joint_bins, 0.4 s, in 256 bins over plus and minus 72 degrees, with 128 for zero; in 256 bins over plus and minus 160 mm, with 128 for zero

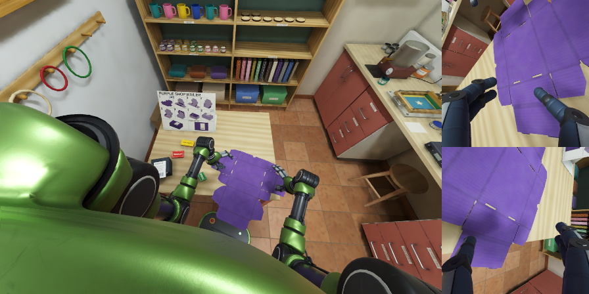R joints 5 -4 97 5 -98 -43, 483 -177 907, 43 47 -77, 67 41 62, 126, tips 0 -75 146, 12 74 147, -12 74 147. L joints 5 -5 97 16 -104 -38, 466 137 919, 39 -59 -71, -74 26 -62, 61, tips 0 40 145, 12 -38 147, -12 -38 147. Torso joints 781. Base. Camera 95 25 1771, 46 19 -86, 38 -93 0

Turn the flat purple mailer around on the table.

134 123 127 151 122 178 255 128 128 128 128 128 128 128 128 128 129 133 119 156 131 185 123 128 128 128 128 128 128 128 128 128 128 128 128 128
